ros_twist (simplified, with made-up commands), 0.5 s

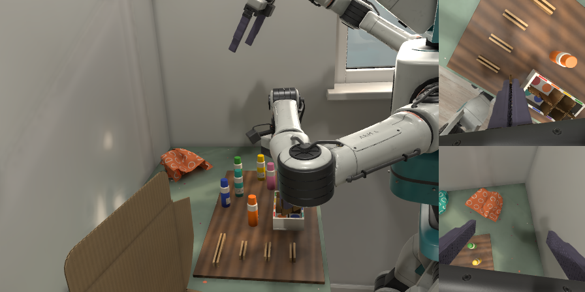R 642 -210 441, 50 0 -87, 0 -100 0, 128. L 359 213 119, -1 1 -100, 85 -52 -1, 3. Base. Camera 95 1050 631, 43 -82 -37, -90 -44 -7

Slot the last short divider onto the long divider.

right_twist: {linear: {x: 0.000, y: 0.000, z: 0.000}, angular: {x: 0.00, y: 0.00, z: 0.00}}
right_gripper: {position: 0.128}
left_twist: {linear: {x: 0.056, y: -0.108, z: -0.008}, angular: {x: -0.01, y: 0.00, z: -1.09}}
left_gripper: {position: 0.000}
cmd_vel: {linear: {x: 0.000, y: 0.000}, angular: {z: 0.000}}
